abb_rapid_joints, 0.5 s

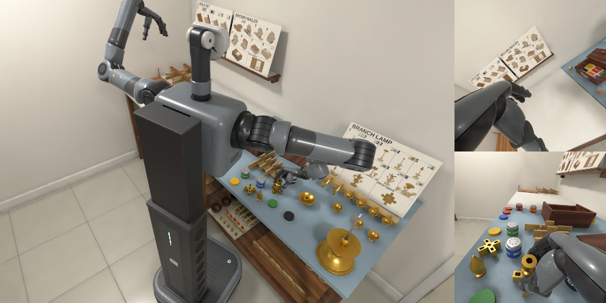R joints 42 86 -83 110 142 -34 -57, 348 -245 49, -40 30 -86, 60 80 0, 32, tips 17 22 124, 26 69 125, 6 71 125, -13 41 66. L joints 1 88 53 94 97 -107 -4, 399 548 586, 1 0 -100, -98 20 -1, 96, tips 17 13 122, 29 -106 123, 6 -107 125, -18 -107 121. Torso joints 728. Base. Camera -556 -464 966, 67 39 -63, 54 -84 5
T_ROB_R: MoveAbsJ [42.2,85.6,-83.1,110.0,141.8,-34.5,-56.9], vmax, fine, tool0;
T_ROB_R: g_MoveTo 32.3;
T_ROB_R: Set_thumb [16.6,21.6,123.7];
T_ROB_R: Set_index [25.6,69.4,125.1];
T_ROB_R: Set_middle [5.6,71.3,124.6];
T_ROB_R: Set_ring [-13.1,40.6,66.4];
T_ROB_L: MoveAbsJ [1.5,87.9,52.9,94.4,96.6,-107.1,-3.8], vmax, fine, tool0;
T_ROB_L: g_MoveTo 96.0;
T_ROB_L: Set_thumb [16.9,12.7,121.9];
T_ROB_L: Set_index [29.1,-106.0,123.5];
T_ROB_L: Set_middle [5.6,-106.9,124.6];
T_ROB_L: Set_ring [-18.0,-107.0,121.0];
Set_torso [727.9];
Set_base [0.0,0.0,0.0];

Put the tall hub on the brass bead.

T_ROB_R: g_MoveTo 5.9;
T_ROB_R: Set_thumb [16.6,27.5,123.4];
T_ROB_R: Set_index [25.0,61.0,124.3];
T_ROB_R: Set_middle [5.6,61.5,124.7];
T_ROB_R: Set_ring [-13.3,40.6,65.8];
